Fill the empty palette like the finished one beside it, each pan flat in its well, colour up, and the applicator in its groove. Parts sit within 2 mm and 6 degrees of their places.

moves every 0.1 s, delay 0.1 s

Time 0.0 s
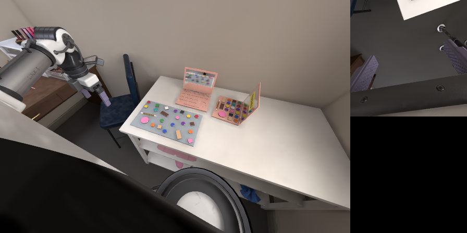C551 R415589343500600499590499457110e423545255

hold
B503497503
B511489509
B521479517
B530471524
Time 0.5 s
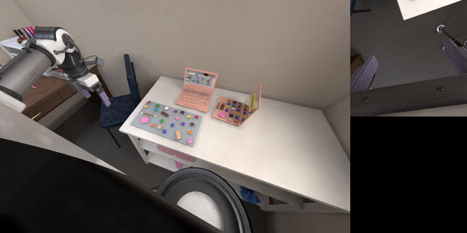C551 R415589343501600500590499457110e423545255

B533468526
B531471525
B522478518
B511489510
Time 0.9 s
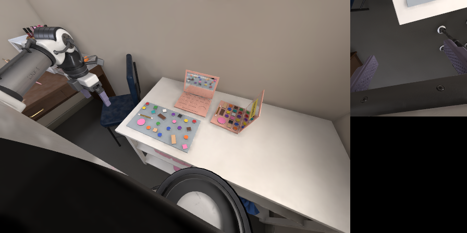C551 R415589343500600499590499457110e422545255

hold
hold
hold
hold
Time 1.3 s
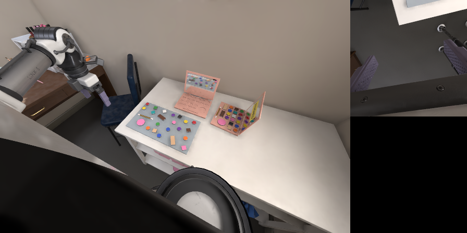C551 R415589343501600499590499457110e424545255

hold
hold
R512505500500498500460
R527511501500496500460
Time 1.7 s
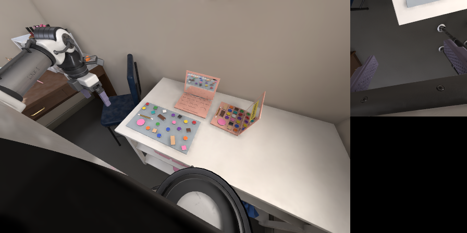C551 R415589343500600499590499457110e423545255

R541517501500494500460e500500498
R548520501501493500500e500499499
R552523501501493500460e500500501
R553523501500492500460e500501507
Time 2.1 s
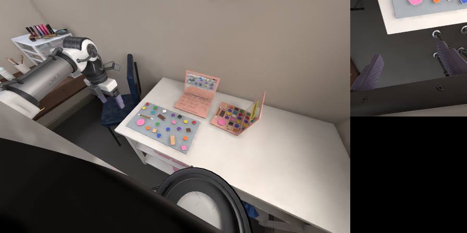C551 R432597344500600500594500465082e423546255

R553524501500492499461e501501511
R553523501500492499500e502499514
R553524501500492499500e499510518
R553524501500492499500e498518523
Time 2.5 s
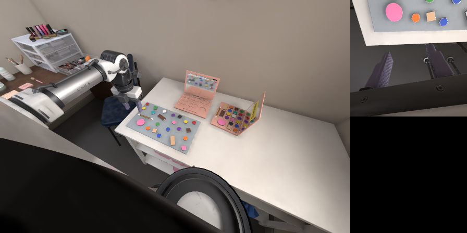C551 R453606344500600499597500476049e423546258

R552525502501493499500
R552525501501493499500
R552525501500493500500
R552526501500493499500e510503534
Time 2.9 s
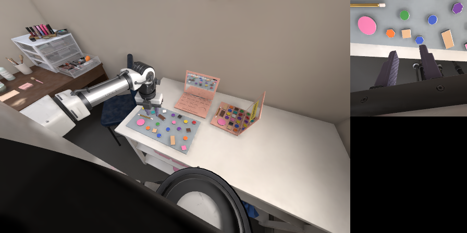C551 R474617345500600500599500486036e424551268

R552526501500493499500
R551526500500493499500
R551527500500493499500
R551527501500493499500e520509542
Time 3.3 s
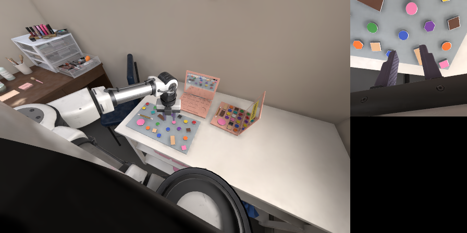C551 R494627345500600500600500496036e428553283

R552524500500492500500e524507543
R551520500500492500500e527507542
R543515500500494499500e523507533
R532508500500496499500
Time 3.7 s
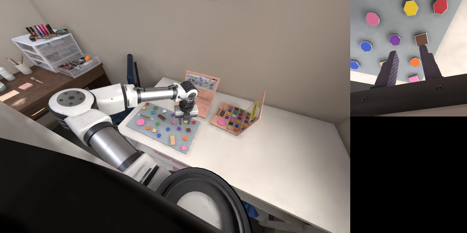C551 R515637345500600500600500507036e438556300

R517503500
hold
hold
hold
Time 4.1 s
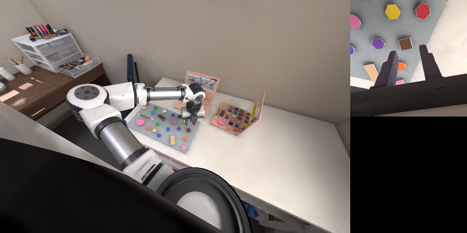C551 R521638346500600500600500509036e443558307

hold
R499510499
R497520497500499500500
R496527496
R496526497
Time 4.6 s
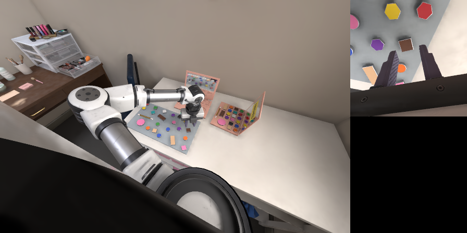C551 R520642345500600500600500510036e442560307

R497522498
R499515499e501505502
R500508499
R500503500
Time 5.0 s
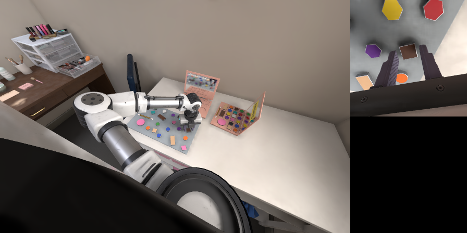C551 R519651344500600500599500510036e442565308

hold
R500500500500500500488
hold
hold
hold
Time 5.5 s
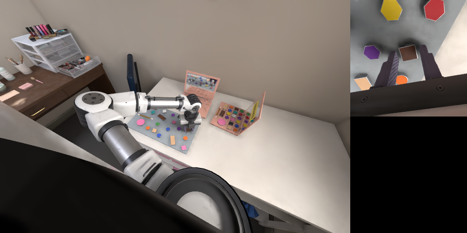C551 R519651344500600500600500510036e442564308

hold
hold
R500490500500500500495
R500481503500501500500
R498472513500505500500
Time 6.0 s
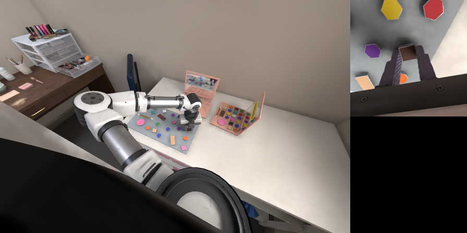C551 R519649344500600500600500510026e442564307

R497471525500510500500
R495478539500512500500
R495487549500512501500e515499515
R494494555500512501500e517503518
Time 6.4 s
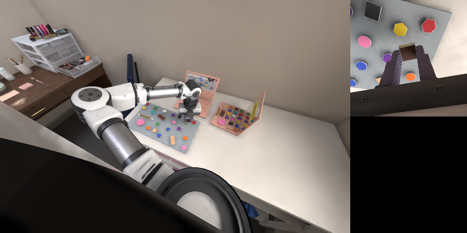C551 R518639356500600500600500497026e443560308

R494495556500513501500e519505519
R494498555500513500500e520508519
R494499555501512500500
R494501555501512501500
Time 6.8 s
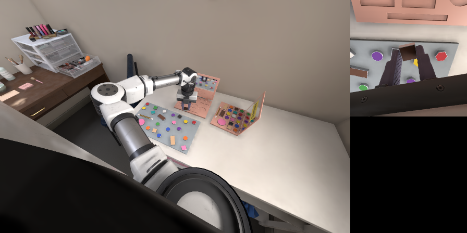C551 R515637378500600499598499479026e451563316

R494503555501512501500
R494507555500512501500
R494510552500512500500e536515522
R495511542501510500500
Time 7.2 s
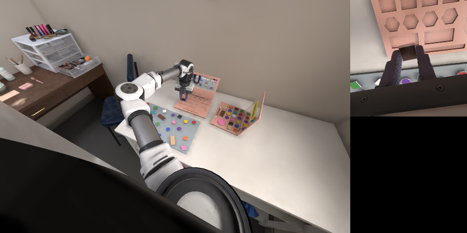C551 R513638400500600499593499463026e462568325

R496510530501507501500
R498506516
R499503506
R499501501501500500500
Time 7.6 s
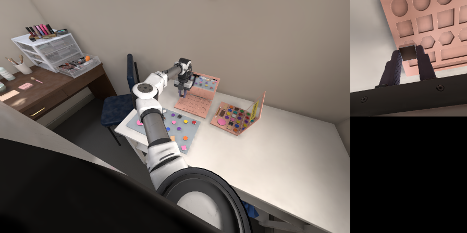C551 R512641411500600499589500455026e473573330

hold
hold
R504506506
R507511512
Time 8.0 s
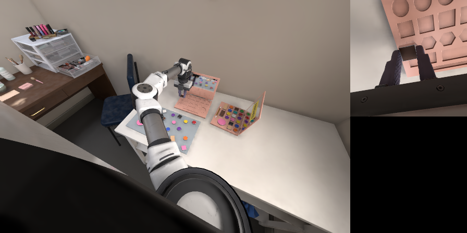C551 R512641411500600500589500455026e473573330

R509515514500499500500
R508515513
R505513508500499500500
R502511503
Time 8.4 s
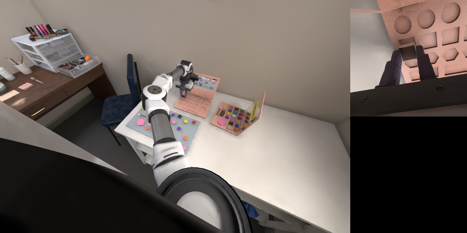C551 R515647416500600500590500456026e480577333

R500509500
R500507500
hold
hold
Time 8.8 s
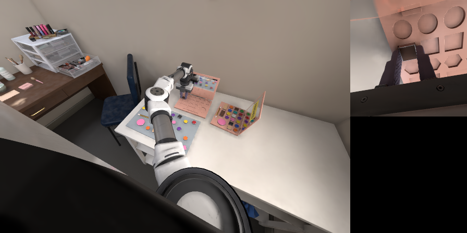C551 R515650417500600500590500456026e482580334

R500501500500500500510
R500501500500500500505
hold
hold
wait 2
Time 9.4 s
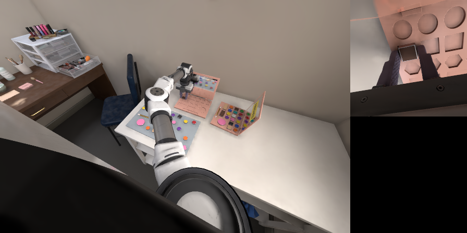C551 R515650417500600500590500456031e482580333

R500500500
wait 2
R500491500
R498481499500499500506e496486500
R490473494500493500500
R479472486500486500500
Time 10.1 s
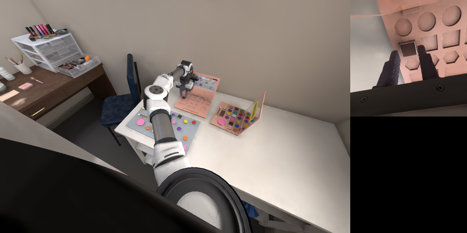C551 R515645416500600500590500457031e482577333

R466480478500483500500
R459490473500483500500
R455498470500483500500e451489473
R455500470500483499500e454490471
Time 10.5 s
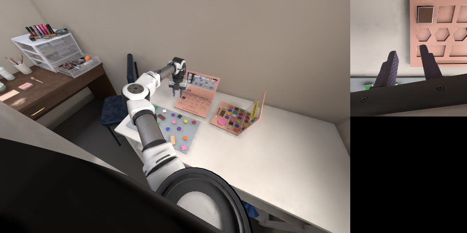C551 R501639407500600500598500479037e466571327

R455502470500483499500e458492470
R455504470499483500500e462497469
R455505470499483500500e465496468
R456506470500483500500e467497467
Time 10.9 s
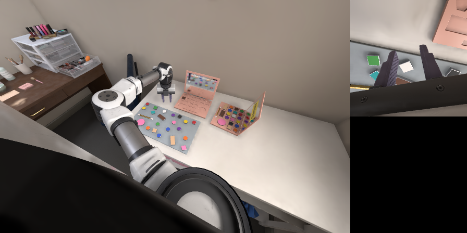C551 R483640394500600500600500503037e449568315

R456509470500483500500e470498467
R458511472500484500500e474501469
R466511478500487500500e481502476
R477510484499491500500e488501483
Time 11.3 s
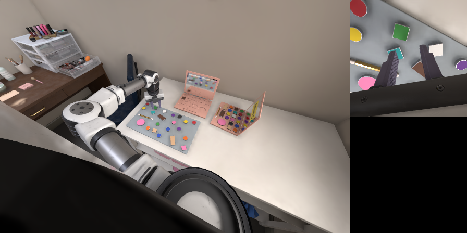C551 R466644383500600501597500526037e436567301

R488506492e494502491
Re498501497
R500500500500500500500
hold
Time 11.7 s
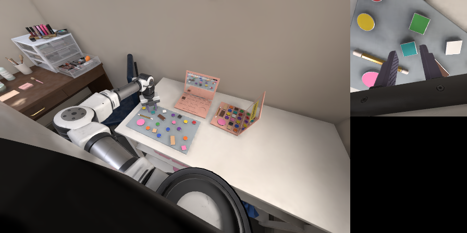C551 R461646380500600500595500531037e433568297

hold
R500505500
R500510499500499500500
R500512499
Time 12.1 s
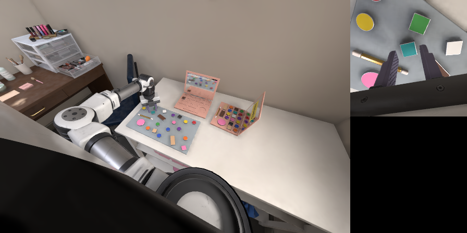C551 R461648379500600500595500532037e433569297

R500510500
R500506500
hold
hold
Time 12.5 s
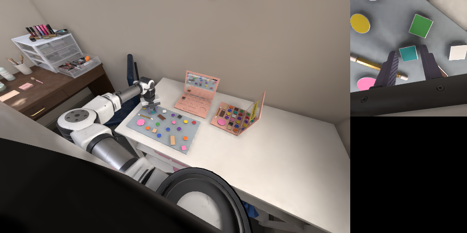C551 R461651379500600500595500532037e433571297

R500500500500500500487
hold
hold
hold
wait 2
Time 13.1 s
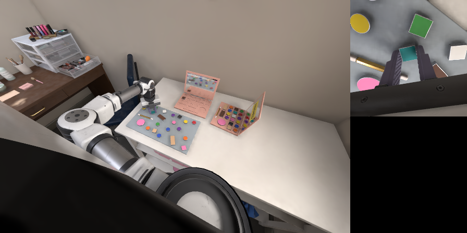C551 R461651379500600500595500532026e433571297

hold
R500500500500500500497
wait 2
R500490500500500500495
R502481501500499500500
R511473506500493500500e505485505
R524473513500486500500e513484516
R538480521500483500500e521488526
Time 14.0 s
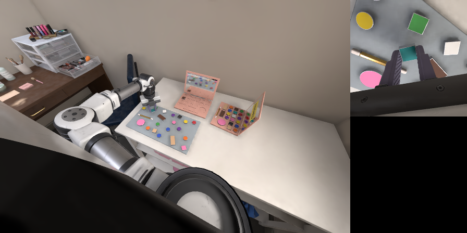C551 R463645380500600500593500536026e433568297

R547491525500483500500e527497533
R552498527500483500500e531502535
R552500527500483500500e534501534
R551501527500483500500e536503532
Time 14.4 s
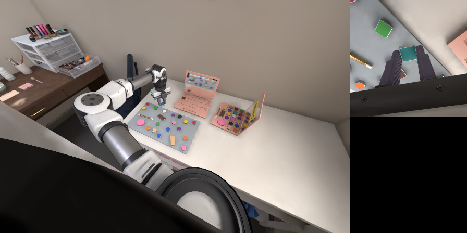C551 R480639390500600500582500557026e443565309

R551503527500483500500e539505531
R551505527500483500500e542507530
R551507527500483500500e546507529
R550509527501483500500
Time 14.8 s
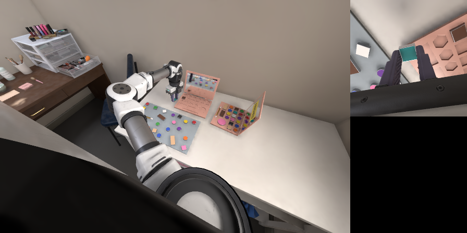C551 R501640401500600499566501575026e460567323

R548511526501483500500
R539511521501486500500
R528511515500490500500
R514506508
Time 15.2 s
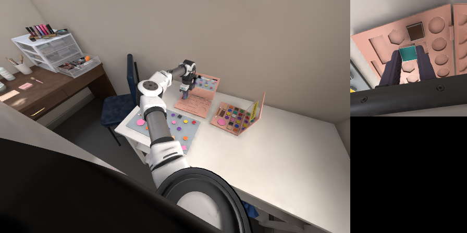C551 R520644411500600500548500588026e479572332

hold
hold
hold
R500500500
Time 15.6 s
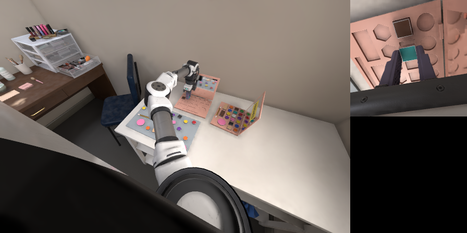C551 R523645413500600500544500590026e483574334

R500501500
R500506500500499500500
R500512500
R501513499
R501510500
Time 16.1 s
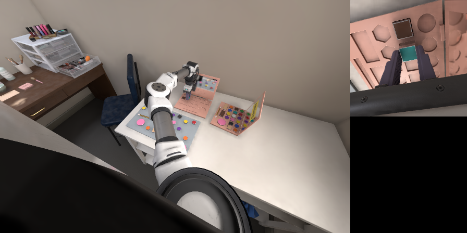C551 R523647413500600500543500590026e484575334

R500505500
hold
hold
hold
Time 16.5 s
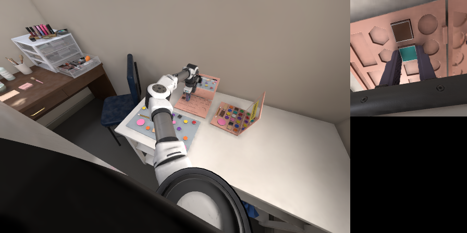C551 R523650413500600500544500590026e484576334

hold
R500500500500500500510
R500500500500500500505
hold
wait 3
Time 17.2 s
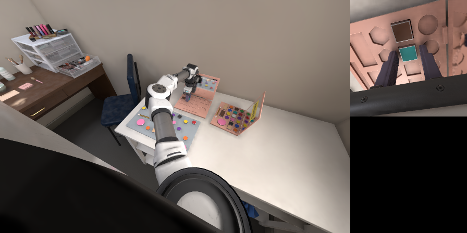C551 R523650413500600500544500590035e484576334

hold
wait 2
R500491500
R498481499500499500506e496485498
R490472493500493500500
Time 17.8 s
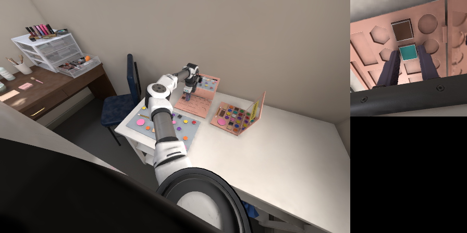C551 R523648413500600500543500590031e484576334

R480472486500486500500
R469481478500483500500
R461491473500483499500
R457499469500483499500e452488475
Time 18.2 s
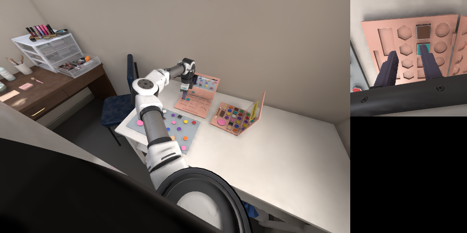C551 R514640406500600500527500596037e474568330

R457502469500483500500e456487472
R458505469500483500500e461490473
R458508470500483500500e462493470
R458510470500484499500e465495470
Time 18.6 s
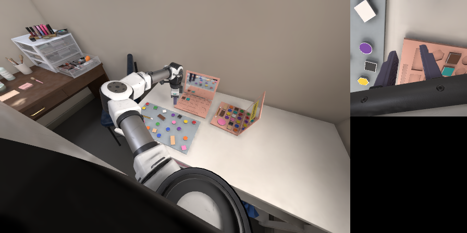C551 R497640394500600501503499600037e455563319

R460512471499485500500
R468511477499487500500
R478510484499491500500
R488506492500495500500
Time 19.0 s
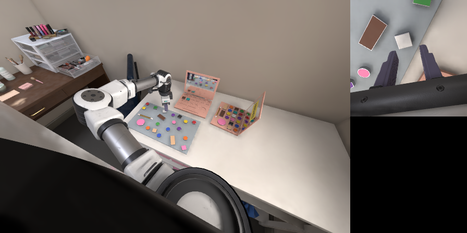C551 R482645383500600500483500599037e443562308

hold
hold
hold
R501505500
R501510500
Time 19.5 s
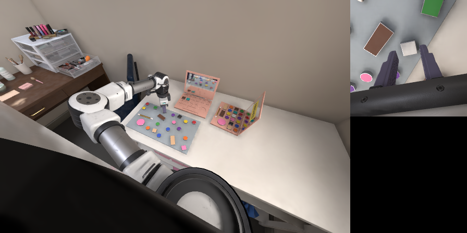C551 R480646382500600500480500598037e440562306

R500513501
R500510501
R500506500
hold
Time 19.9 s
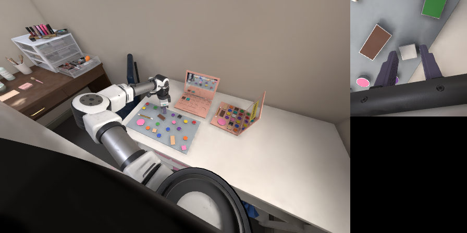C551 R480650382500600500480500598037e441565306

hold
R499500500500500500487
hold
hold
hold
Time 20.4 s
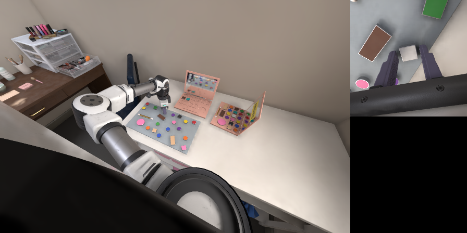C551 R480651382500600500480500598037e441565306

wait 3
R500500500500500500497
hold
hold
R500491500500500500495e501492500
R502481501500501500500e502487500
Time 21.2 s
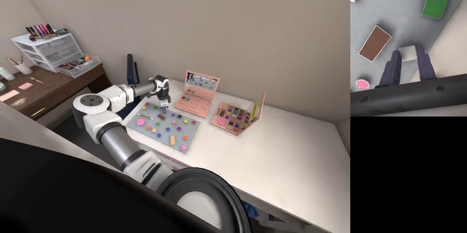C551 R480650382500600500480500598026e441565306

R511473506500507500500e507486505
R524473512500514500500
R538480520500517500500
R547491524500517500500
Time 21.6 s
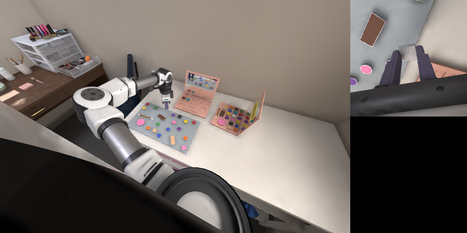C551 R487641385500600500492500600026e443561308

R551499526500517500500e537507533
R551502526500517500500e540508532
R550503526500517500500e542510530
R550506526500516500500e544514528
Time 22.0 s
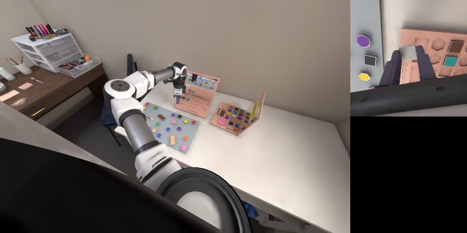C551 R507639396500600499516500599026e457563320

R550510526500516500500e548514526
R548512525501516500500
R538512520501513500500
R527510514501510500500
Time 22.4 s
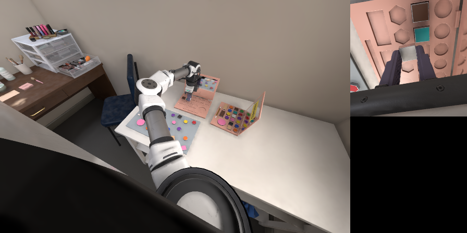C551 R526643406500600500538500593026e476569331

R514507507
hold
R500500500500500500500
hold
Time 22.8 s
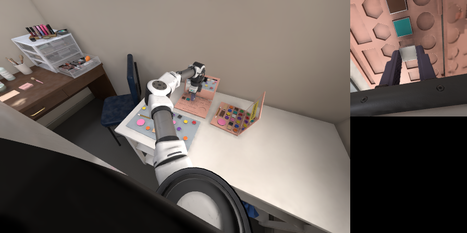C551 R532645409500600500544500590026e484572334

hold
R500506500
R499512500
R500514500
R500509500
